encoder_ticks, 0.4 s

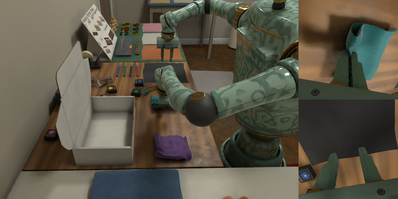R joints 96 77 -93 118 116 -101 -16, 418 -372 112, 0 -1 -100, -100 2 0, 35. L joints 84 15 -96 93 96 -67 97, 454 -68 30, 0 -41 -91, -1 -91 41, 2. Torso joints 267. Base. Camera 527 785 648, -1 -82 -57, -100 1 0
3135,2923,988,3393,3368,902,1862,35,3000,2214,959,3108,3143,1280,3146,2,267,0,0,2048

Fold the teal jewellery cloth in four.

3136,2922,988,3393,3368,901,1863,35,2985,2239,965,3119,3132,1300,3123,0,267,0,0,2048
